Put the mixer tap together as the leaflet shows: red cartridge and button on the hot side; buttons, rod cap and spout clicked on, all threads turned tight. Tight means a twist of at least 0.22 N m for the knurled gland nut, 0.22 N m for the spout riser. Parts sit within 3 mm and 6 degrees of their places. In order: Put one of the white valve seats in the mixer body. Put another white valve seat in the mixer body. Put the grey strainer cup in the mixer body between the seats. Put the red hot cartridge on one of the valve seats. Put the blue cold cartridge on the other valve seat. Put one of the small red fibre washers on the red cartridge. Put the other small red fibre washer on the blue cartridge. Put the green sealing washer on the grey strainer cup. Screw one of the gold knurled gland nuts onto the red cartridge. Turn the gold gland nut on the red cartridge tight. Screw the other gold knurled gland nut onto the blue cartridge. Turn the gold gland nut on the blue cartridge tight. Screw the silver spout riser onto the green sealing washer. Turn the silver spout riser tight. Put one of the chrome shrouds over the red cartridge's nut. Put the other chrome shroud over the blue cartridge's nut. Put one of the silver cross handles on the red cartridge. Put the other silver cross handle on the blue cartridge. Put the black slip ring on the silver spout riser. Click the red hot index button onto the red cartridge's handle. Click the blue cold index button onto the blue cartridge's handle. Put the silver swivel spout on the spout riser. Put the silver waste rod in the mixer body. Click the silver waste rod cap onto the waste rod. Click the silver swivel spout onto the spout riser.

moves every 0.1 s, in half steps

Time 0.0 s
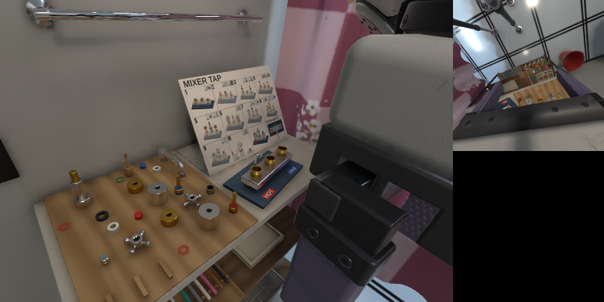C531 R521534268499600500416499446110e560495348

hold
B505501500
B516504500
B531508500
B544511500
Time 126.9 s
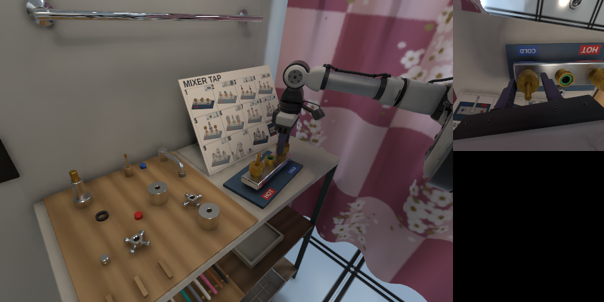C531 R547594408500600500462500407050e628539367

R502500500500396500500
R500500500500396500500
R498500500500398502500e498490502
R500500500500398502500
R502500500500396500500
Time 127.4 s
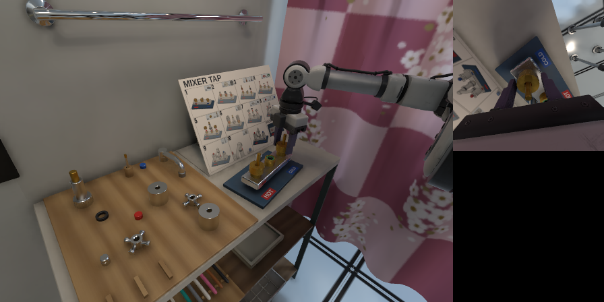C531 R548594408500600500554500416050e629536367

R500500500500396500500e502488500
R500500500500398500500
R500500500500404502500
R500500500500438502500
hold
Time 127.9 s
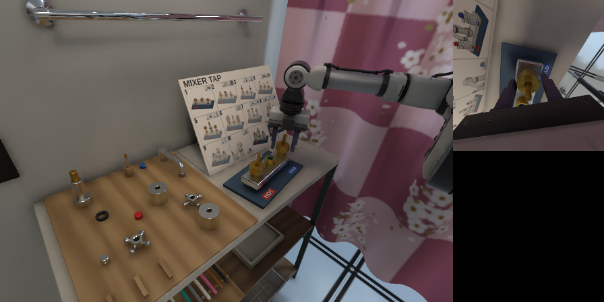C531 R548594408500600501597500474050e629535367

hold
hold
R500500500500500500460
R500500500500500500460
R500500500500500500460
R500500500500500500460
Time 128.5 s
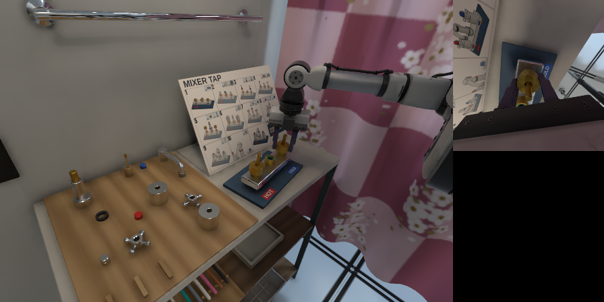C531 R547594408500600501597500475040e629535367

R500500500500500498490
R500500500500500498490
R500500500498526500490
R500500500498570500500e498498502
R500500500500600498500
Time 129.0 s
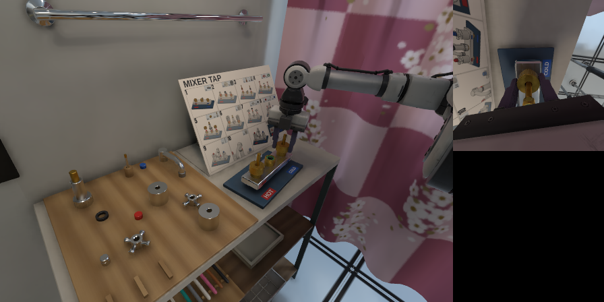C531 R547594408500600500583500445040e629535367

R502500500500610498500
R502500500500612498500e500506500
R502500500500614498500
R502500498498614498500e500504500
R500500498498612498500
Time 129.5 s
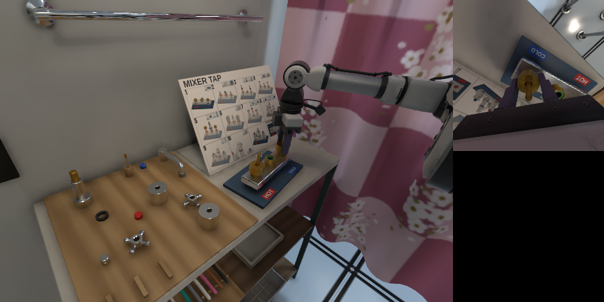C531 R547594408500600500506500400040e629537367

R500500498498612498500
R500500498500612498500e500506500
R500500498500614498500
R500500498500614498500
R500500498500612498500e500512498
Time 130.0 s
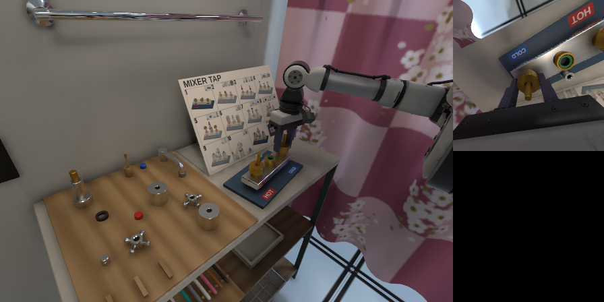C531 R547594408500600500417500445040e628540367

R500500498500612498500
R500500498500612498500e500508498
R500500498500612498500
R500500498500612498500e498510500
R500500498500614498500
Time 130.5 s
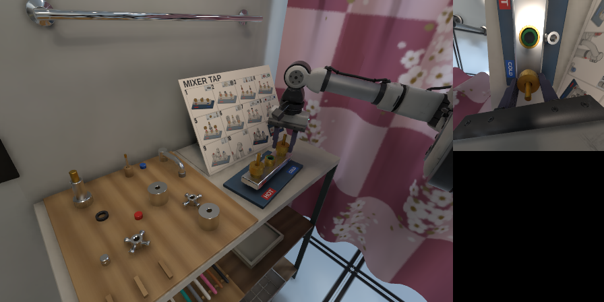C531 R548594408499600500415499552040e628543366

R498500498500614498500e498512500
R498500498500612498500
R498500498498612498500e498512500
R498500498498612500500
R498500498500588500500
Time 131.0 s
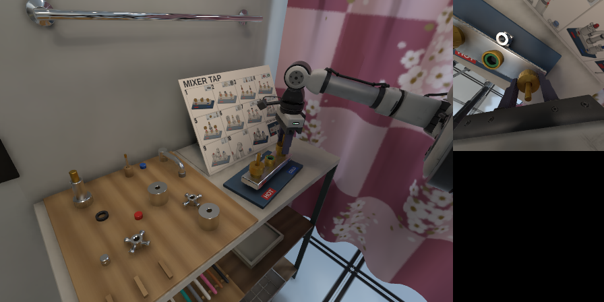C531 R548594408499600501500499600040e628547365

R498500498500544500500
hold
hold
R498500500498500500510
hold
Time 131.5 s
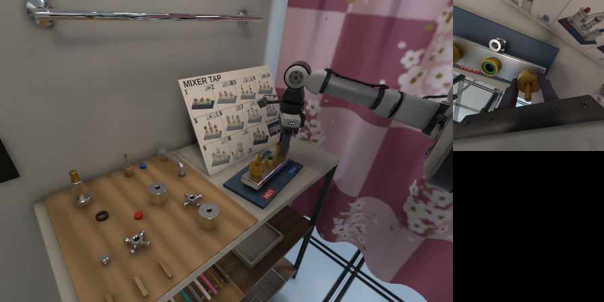C531 R548594408500600500512500599040e627549365

R498500500500498500500
hold
hold
hold
R500500500500492500500
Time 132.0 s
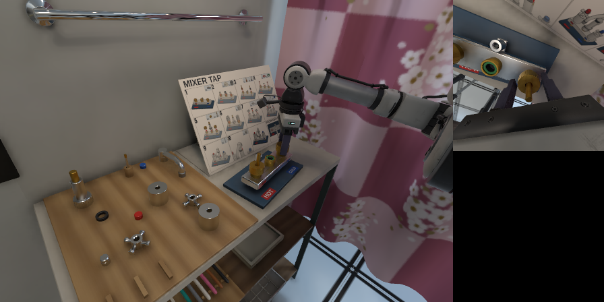C531 R547595408499600500510500599050e627549366

R500500500500458500500e504486501
R500500500500420500500
R502500500498400500500
R500500500498396502500e502484502
R500500500500396502500
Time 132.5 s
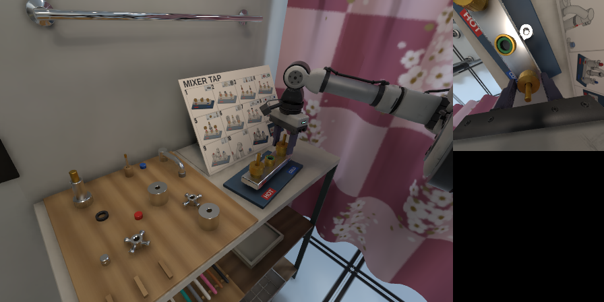C531 R547595408500600500446500584050e628545366

R500498500500396502500
R500500500500396500500e502484502
R500500500500396500500
R500500498500394502500
R500500498498396502500e500488502
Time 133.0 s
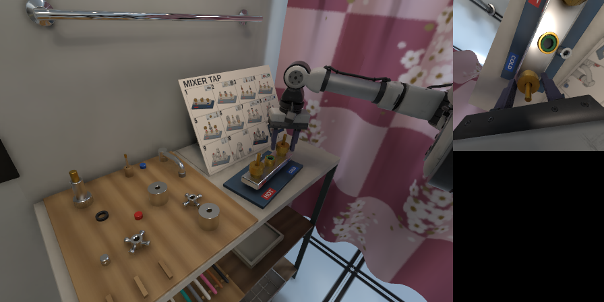C531 R547594408499600500400499493050e628542366

R500500500498396500500
R500500502500396500500e499482504
R500500500500396502500
R500500500500396502500
R500500500500396500500e502490500
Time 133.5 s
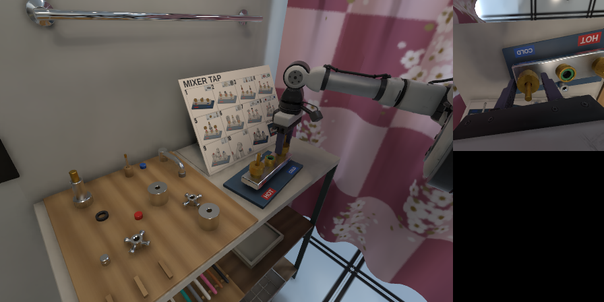C531 R547594408500600499440500420050e628539367

R500500500500396500500
R500498500500396500500e502488500
R500500500500396502500
R500500500500396502500e500492500
R500500500500396500500
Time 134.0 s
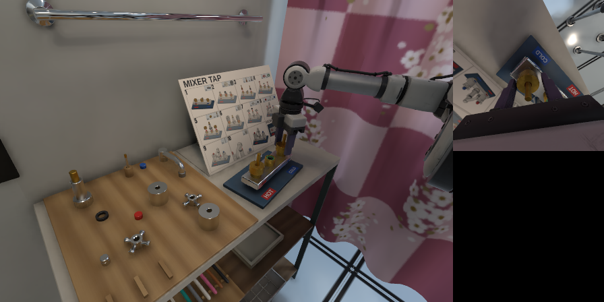C531 R547594408500600500531500405050e629537367

R502500500500396500500e498490502
R500500500500396500500
R500500502500396502500e502490500
R500500500500396502500
R502500500500396500500
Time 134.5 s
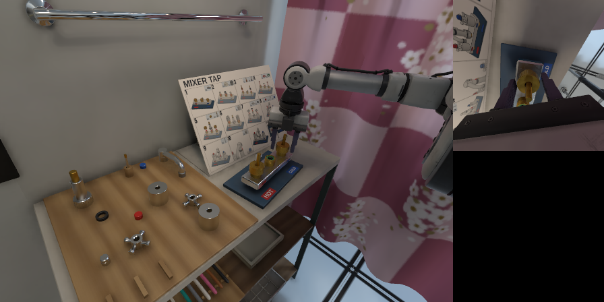C531 R547594408500600501598500480050e629534367

R500498500500402500500e500490500
R500500500498438500500
R500500500500476500500
hold
hold
R500500500500502500460
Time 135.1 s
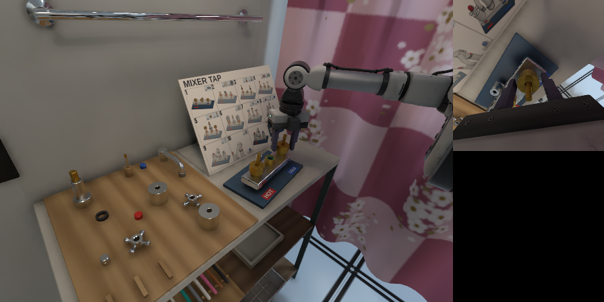C531 R548594408500600501598500518050e629533367

R500500500500502500460
R500500500500500500460
R500500500500500500460
R500500500500508500490
R500500500500542500490
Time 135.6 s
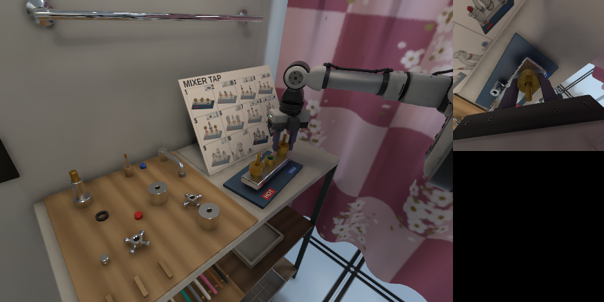C531 R548594408500600501599500517040e629533367

R500500500500580500490e500504500
R500500500500600500500
R500500500500604498500
R500500500500604498500e498504502
R500500500500602498500
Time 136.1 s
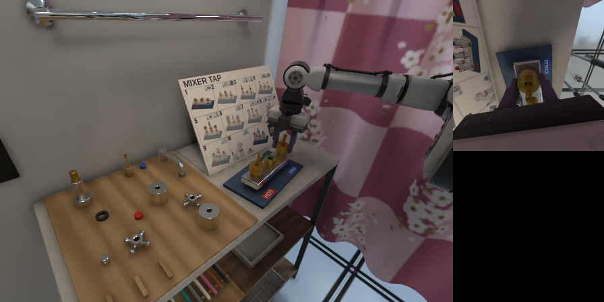C531 R547594408500600500582500443040e629535367

R502500500500602498500e498502502
R502500500500604498500
R502500498500604498500
R502500498500604498500e500504500
R502500498500604498500
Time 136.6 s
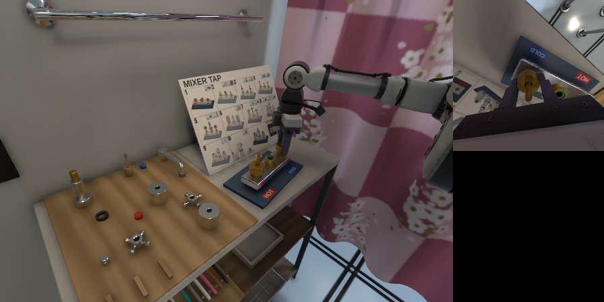C531 R547595408500600500492500400040e629537367

R500500498498604498500
R500500498498602498500e498510500
R500500498500602498500
R500500498500604498500e502504498
R500500498500604498500
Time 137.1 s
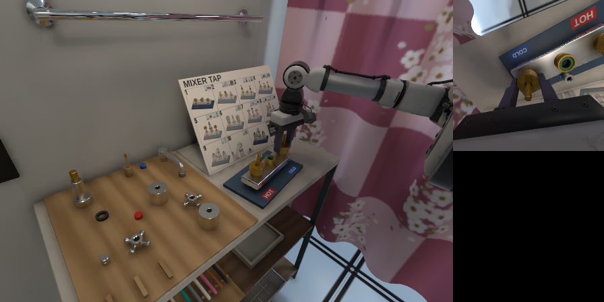C531 R547595408500600500414500448040e628540367

R500500498500604498500
R500500498500604498500e500510498
R500500498500602498500
R500500498500600498500e500510498
R500500498500594498500
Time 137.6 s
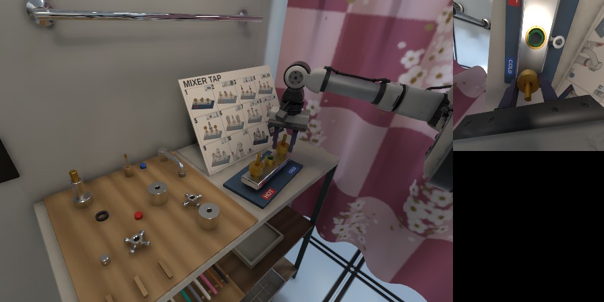C531 R548595408499600500408499539040e628543366

R498500498500584498500e498510500
R500500498500566498500
R500500500500550500500
R500500500500530500500
hold
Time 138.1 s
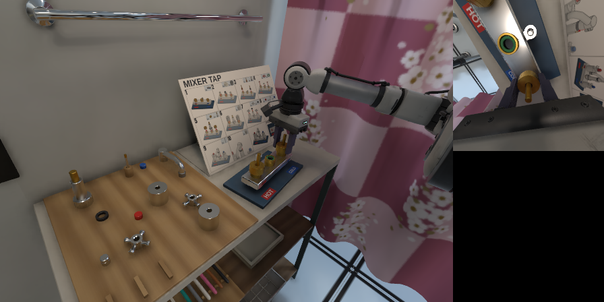C531 R547595408499600500439499579040e628546366

R502500500
hold
R502500500498502498510
R502500500498502498509
hold
R502500500500502500500
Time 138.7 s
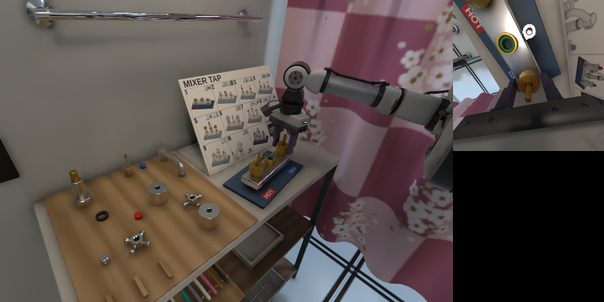C531 R548595408500600500441500581049e628546366

R500496500e502492500
R500476500e499484504
R500454500e497474508
R500434500e499464508
R492424499500498500500e498436512
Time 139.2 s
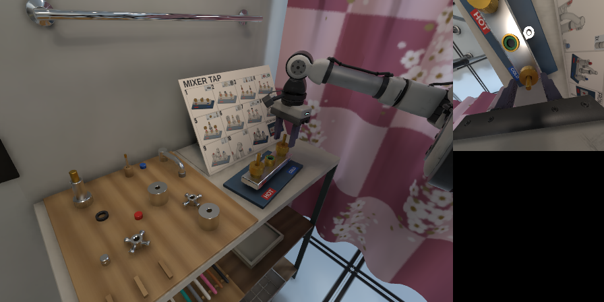C531 R548586408499600500442499581049e628540367

R460440485500490500500e475432526
R422464471500478500500e450456540
R401486463498464500500e430482548
R397500461498454500500e424496547
R395502460500446500500e421498544
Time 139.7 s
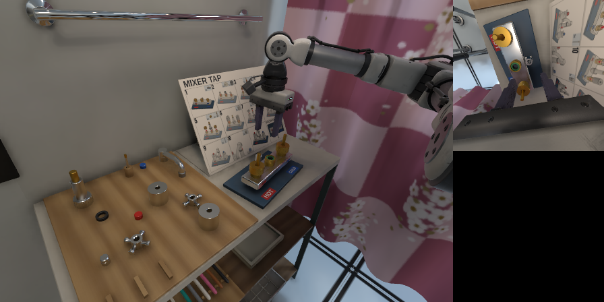C531 R528577401500600499424500565049e615530377

R395504460500440502500e413500541
R395504460500438502500e410502536
R395502460500436502500e407498532
R396504458500434500500e401496529
R395502460500432500500e396496522
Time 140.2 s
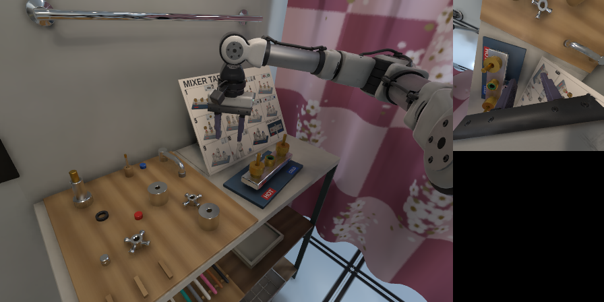C531 R500578390500600500401500512049e590530386

R395502460500432502500e397498516
R395500462500430502500
R397504461500430500500
R395504460500430500500
R395504460500430502500e396494489
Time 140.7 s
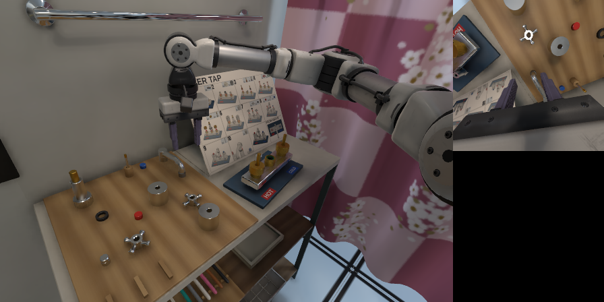C531 R472579379501600500414500450049e562530388

R395502460500432502500e400494482
R397502461500434502500e396496477
R395506460500436500500e396498467
R395504462500438500500e397496461
R395502460500440502500e397496451
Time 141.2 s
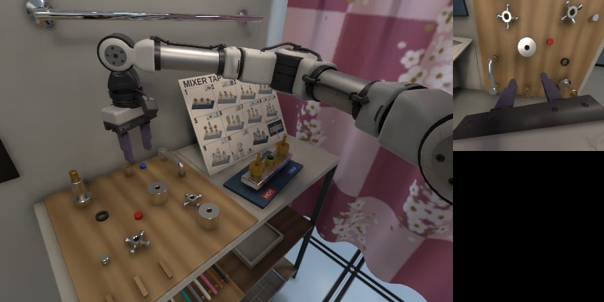C531 R444579369501600500458500409049e533529380

R397504461500444502500e398494445
R397504463500448502500e404496438
R401504465500460502500e405496430
R410508467500474502500
R435514476502488500500
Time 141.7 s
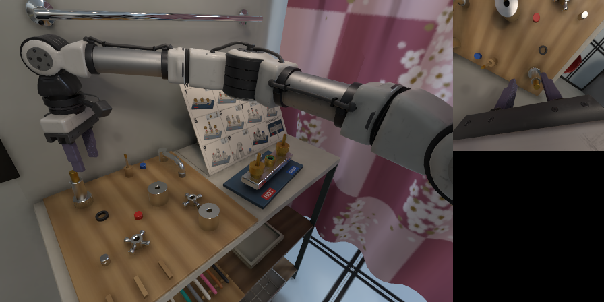C531 R418580358501600499498499400049e508528363

R458518486
R480514496
hold
R500500502500500502500
hold
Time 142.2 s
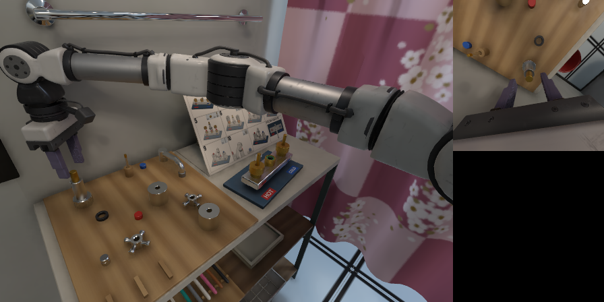C531 R412583357501600500500500400049e502529357

R500502500500500500491
R498520498
R499540496
R500554498
R500558500
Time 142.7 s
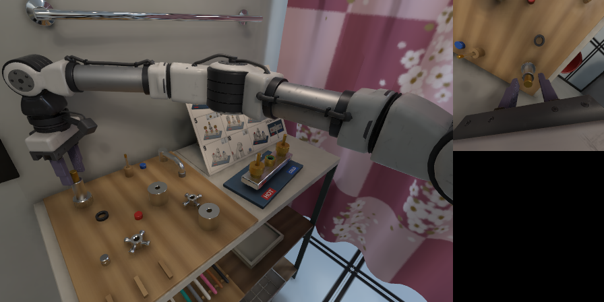C531 R412590356501600500500500400040e502533357

R500552500e500520498
R500542500
R500522502
R500508500
R500500500
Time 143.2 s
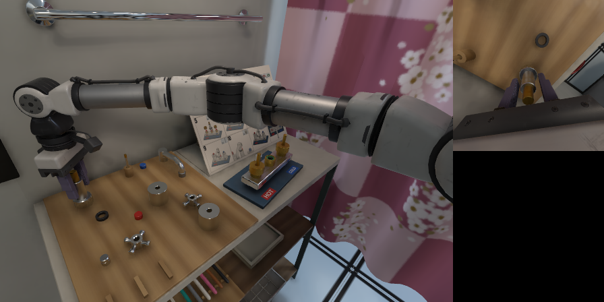C531 R412599356501600500500500400040e502537356

hold
R500500500500500500460
hold
hold
hold
hold
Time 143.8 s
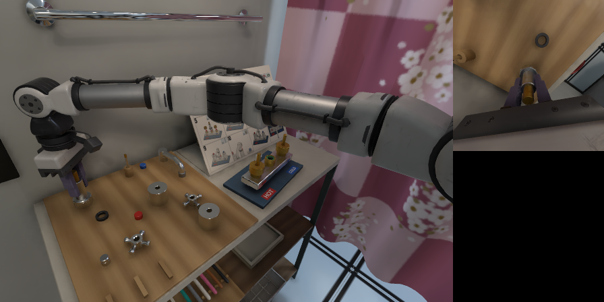C531 R412599356501600500500500400025e502537357

hold
R500496500
R502478500
R506456503500498500500
R523436508500486500500
R543426512500472502500
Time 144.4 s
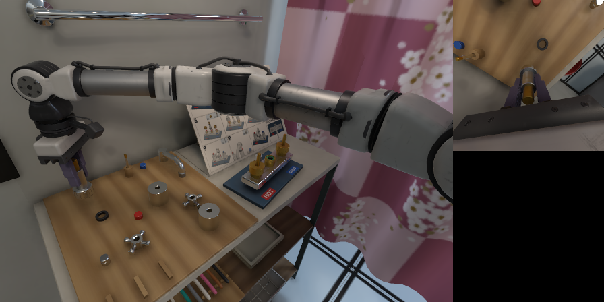C531 R414591357501600500504500400025e504533359

R567436521498460500500e567466565
R587452526498452500500
R598470530498446500500
R600482531498442500500
R602490531498440498500e595498556
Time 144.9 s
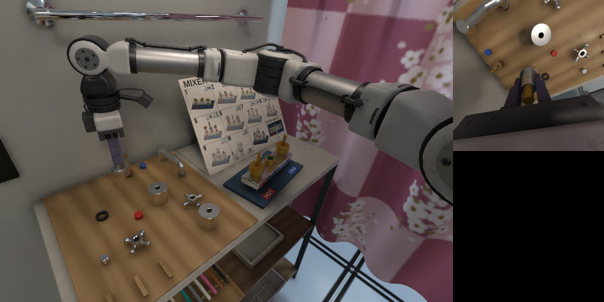C531 R439580364500600500551500414025e526529377

R604492531498438498500e597492546
R604492531498434498500
R602492529498432500500
R602492529498432500500
R602492531498432500500e604500521
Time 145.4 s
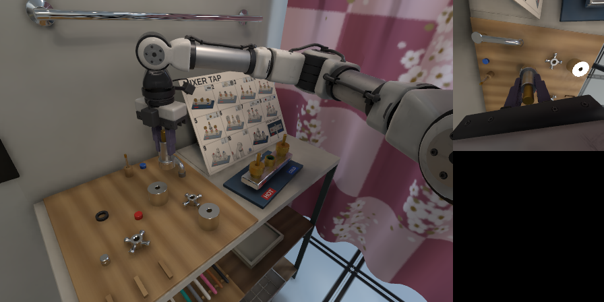C531 R466578373500600500591500459025e552529387

R602492531498432500500e603498515
R604492531500432500500e604498509
R604492531500432500500e604502501
R602490531498434500500e603502495
R602492529498436500500e600504488
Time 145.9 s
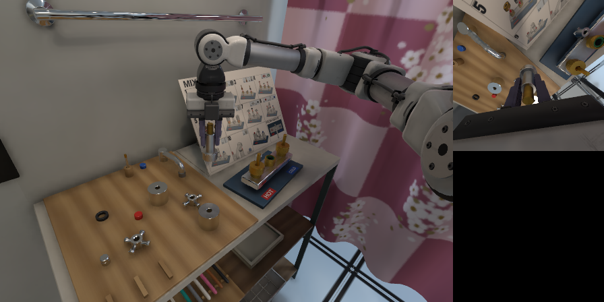C531 R490576380500600501599500513025e581529388

R602492529500438500500e601504482
R600492531500440500500e598506475
R600492531498444500500e593510470
R602492531498446500500e598486463
R600496529500450500500e593468456
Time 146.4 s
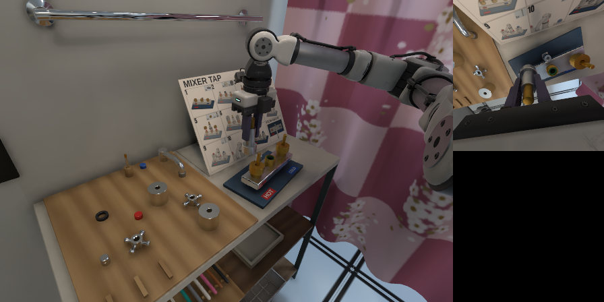C531 R520574389499600500575500566025e608530380

R593504527500464500500e583482456
R579516523500476500500e568508460
R552524516
R527530507500496498500
R508520503
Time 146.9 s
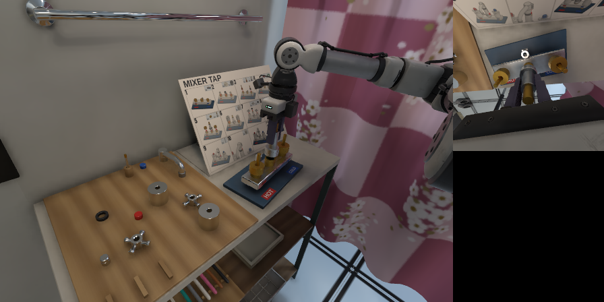C531 R535579393500600501564500577025e623530371

R500508500500500500500
R500502500
hold
hold
hold
R498504498
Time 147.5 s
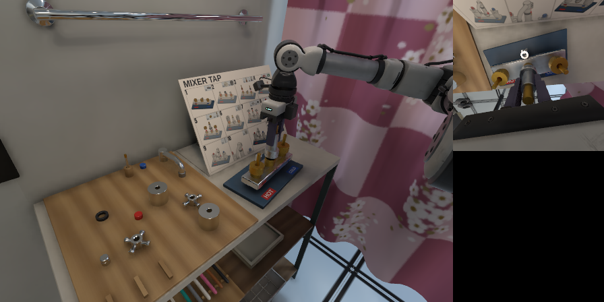C531 R535581394500600501564500577025e623531371

R498510498
R500514500
R500516500
R500520500
R500520500500508500500
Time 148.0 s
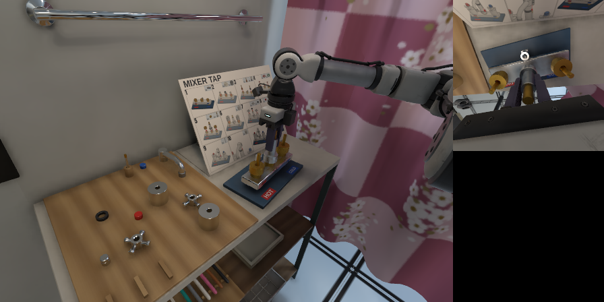C531 R535586393500600501565500576025e623534371

R500512500500544500500
R500504500500582500500e500500500
R498502500500600500500
R500502500500606498500
R500502500500606498500e498502502
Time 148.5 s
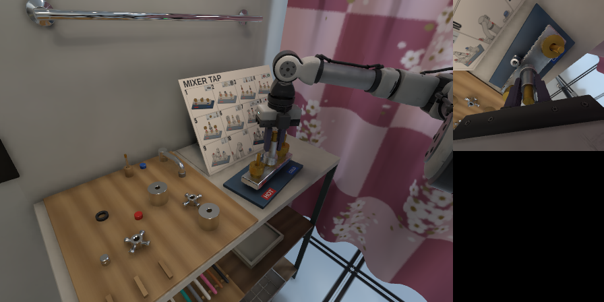C531 R535586393500600500600500508025e623535371

R498502500500606498500
R498502500500606498500e495498503
R500502500500606498500
R500502500500606498500
R500502500500606498500e493502503
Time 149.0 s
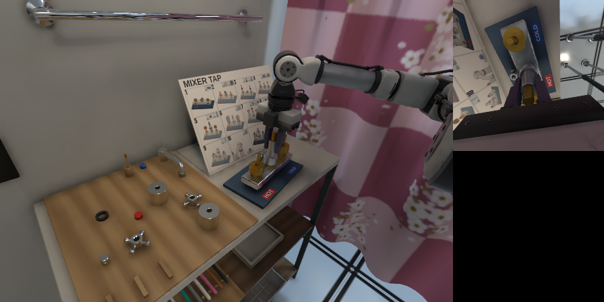C531 R535586393499600500563501422025e623536371

R498502500501606496500
R498502500500606498500
R498502500498604498500e495502503
R498502500498604498500
R498502500500606498500
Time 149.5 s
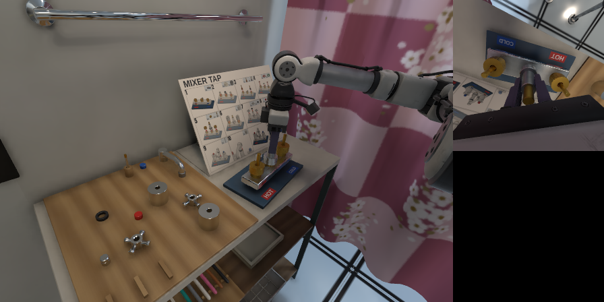C531 R535586393500600500481500402025e623537371

R498502500500606500500e496504501
R498502500500606500500
R498502500500606500500
R498502500500606498500e500508500
R498502500500606498500
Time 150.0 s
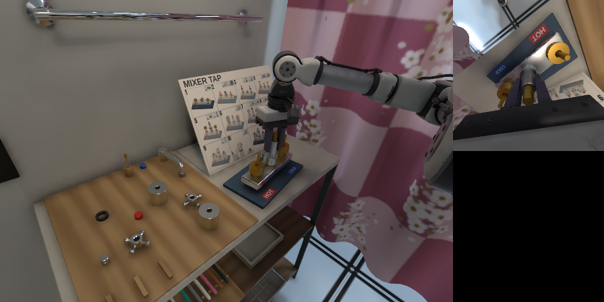C531 R535587393500600500408500461025e623539371

R498502500500606498500e498502502
R498502500500604498500
R498502500500604498500
R498502500500606498500e500506500
R498502500500606498500
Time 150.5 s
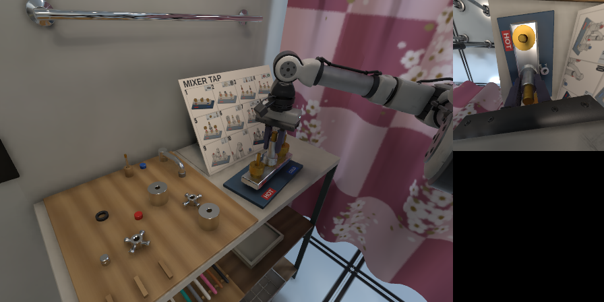C531 R535587393499600500422499562025e623541371

R498502500500606498500e498502502
R498502500500606498500
R498502500500598498500
R498502500500562498500
hold
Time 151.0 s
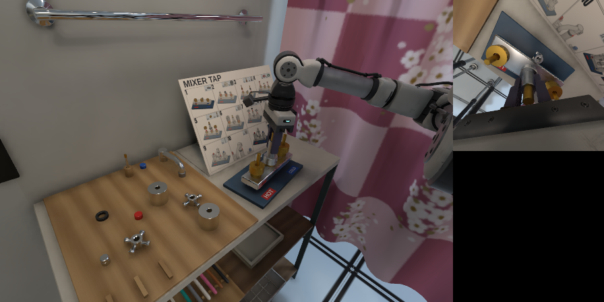C531 R535587393499600500486500599025e623543370

hold
hold
R498502500500500498510
hold
hold
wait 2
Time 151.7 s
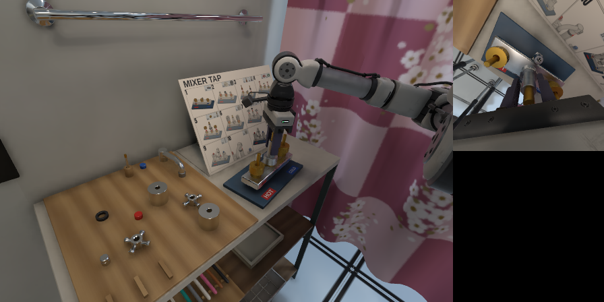C531 R535587393500600500487500599035e622543371

hold
R502500500500476500500
R500500500498432502500e502488500
R500500500498398502500
R500500500500388500500
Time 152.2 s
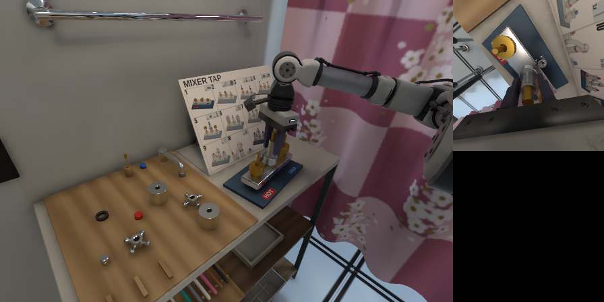C531 R535587393499600500446500584035e623541371

R500500500500388500500e500488502
R500500500500388500500
R500500500500388502500
R500500500498388502500e502492500
R500500500498388500500
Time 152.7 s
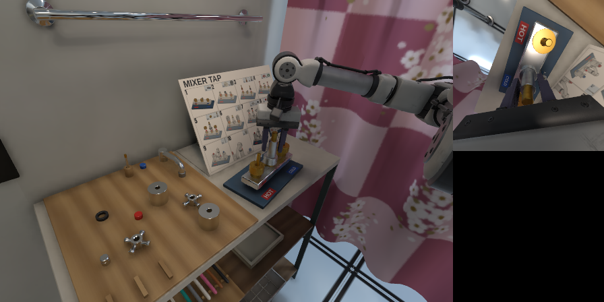C531 R535587393500600499400500497035e623539371

R500500500500386500500
R500500500500386502500e500492500
R500500500500388502500
R502500500500388500500
R500500500500388500500e502492500
